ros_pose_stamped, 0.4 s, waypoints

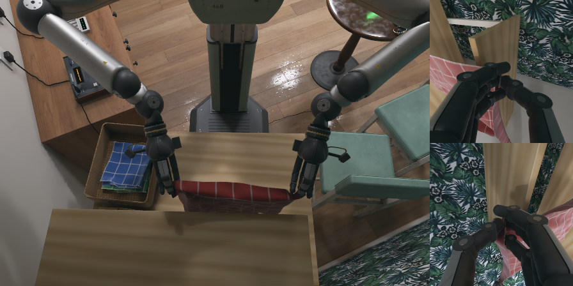R 679 -182 1207, 86 22 -47, -45 -12 -88, 0, tips 0 -5 145, 23 -1 144, 0 11 149, -23 -5 145. L 683 179 1204, 85 -23 -48, 46 -14 88, 0, tips 0 6 144, 23 3 144, 0 -7 149, -23 2 144. Base. Camera 871 -33 2008, -38 -3 -93, -2 100 -3
right_pose: {position: {x: 0.6790, y: -0.1817, z: 1.2068}, orientation: {x: -0.677, y: 0.524, z: -0.316, w: 0.409}}
right_gripper: {position: 0.0000}
right_thumb: {thumb_x: 0.0000, thumb_y: -0.0053, thumb_z: 0.1455}
right_index: {index_x: 0.0230, index_y: -0.0014, index_z: 0.1441}
right_middle: {middle_x: 0.0000, middle_y: 0.0115, middle_z: 0.1491}
right_ring: {ring_x: -0.0230, ring_y: -0.0047, ring_z: 0.1449}
left_pose: {position: {x: 0.6827, y: 0.1787, z: 1.2038}, orientation: {x: 0.686, y: 0.518, z: 0.311, w: 0.406}}
left_gripper: {position: 0.0000}
left_thumb: {thumb_x: 0.0000, thumb_y: 0.0063, thumb_z: 0.1443}
left_index: {index_x: 0.0230, index_y: 0.0029, index_z: 0.1444}
left_middle: {middle_x: 0.0000, middle_y: -0.0066, middle_z: 0.1485}
left_ring: {ring_x: -0.0230, ring_y: 0.0019, ring_z: 0.1443}
base: {forward: 0.0000, left: 0.0000, turn_left: 0.000}

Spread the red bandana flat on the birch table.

right_pose: {position: {x: 0.6796, y: -0.1817, z: 1.2053}, orientation: {x: -0.677, y: 0.524, z: -0.316, w: 0.409}}
right_thumb: {thumb_x: 0.0000, thumb_y: 0.0070, thumb_z: 0.1394}
right_index: {index_x: 0.0230, index_y: -0.0013, index_z: 0.1447}
right_middle: {middle_x: 0.0000, middle_y: -0.0016, middle_z: 0.1443}
right_ring: {ring_x: -0.0230, ring_y: -0.0056, ring_z: 0.1445}
left_pose: {position: {x: 0.6833, y: 0.1787, z: 1.2028}, orientation: {x: 0.686, y: 0.518, z: 0.311, w: 0.405}}
left_thumb: {thumb_x: 0.0000, thumb_y: -0.0023, thumb_z: 0.1403}
left_index: {index_x: 0.0230, index_y: 0.0032, index_z: 0.1443}
left_middle: {middle_x: 0.0000, middle_y: 0.0048, middle_z: 0.1439}
left_ring: {ring_x: -0.0230, ring_y: 0.0015, ring_z: 0.1444}
